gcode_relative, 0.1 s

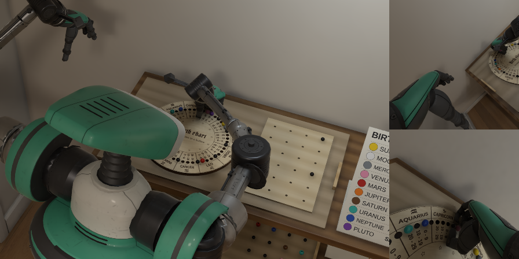R 650 105 19, 0 1 -100, 99 12 0, 11, tips 17 28 107, 18 65 108, 6 43 72, -10 41 63, -21 40 57. L 431 397 286, 0 1 -100, -100 0 0, 96, tips 15 12 123, 21 -106 124, 4 -106 125, -13 -107 122, -28 -104 102. Base. Camera -614 -561 1414, 61 33 -72, 53 -85 5

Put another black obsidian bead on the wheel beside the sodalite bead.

T1 G91 G1 X0.0 Y0.0 Z5.0 A0.0 B0.0 C0.0 S11.7
